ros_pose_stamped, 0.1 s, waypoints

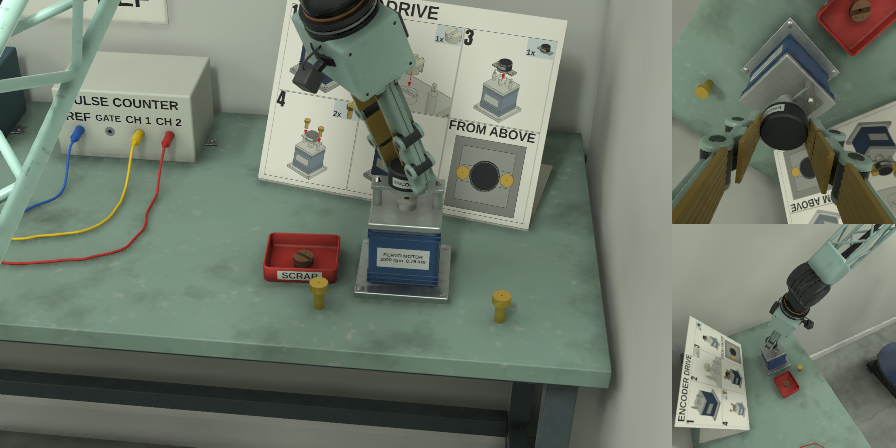R 1067 -245 180, 24 -31 -92, 79 61 0, 51. Base. Camera -159 -307 909, 82 10 -56, 12 -99 0
pose: {position: {x: 1.0673, y: -0.2449, z: 0.1796}, orientation: {x: 0.430, y: 0.880, z: -0.090, w: 0.179}}
gripper: {position: 0.0514}
base: {forward: 0.0000, left: 0.0000, turn_left: 0.000}

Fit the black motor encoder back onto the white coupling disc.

pose: {position: {x: 1.0671, y: -0.2449, z: 0.1755}, orientation: {x: 0.426, y: 0.882, z: -0.087, w: 0.180}}
gripper: {position: 0.0419}
base: {forward: 0.0000, left: -0.0005, turn_left: 0.000}
